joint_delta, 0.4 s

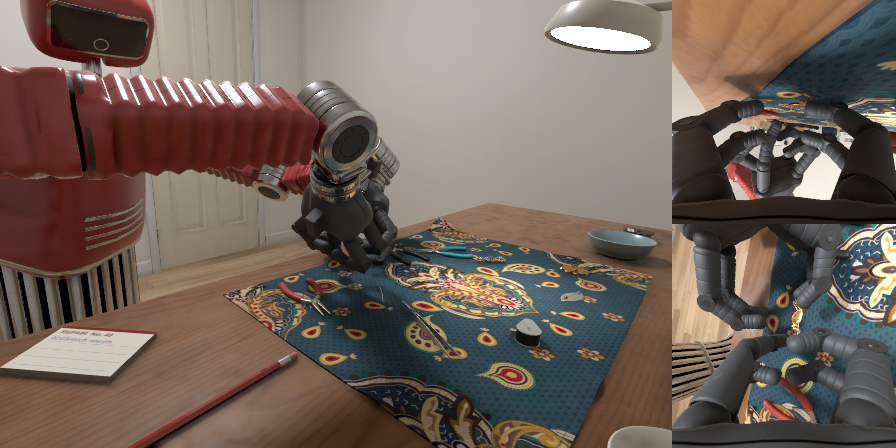R joints 113 58 -94 95 -58 68 -112, 600 -221 35, 5 59 -81, 80 -51 -32, 0, tips 0 0 147, 18 11 108, -18 11 108, -18 -11 108. L joints 87 -2 -55 56 -82 78 37, 616 -188 22, -24 -76 -60, 97 -23 -10, 39, tips 19 28 130, 18 -28 131, -18 -28 131, -18 28 131. Torso joints 185. Camera 594 -757 222, 0 97 -25, 100 1 2

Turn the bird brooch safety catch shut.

R469456513422560528467500t500500500i500501501m500500501r500500500 L499500499498500501500501t499501502i500501500m500500500r500500500
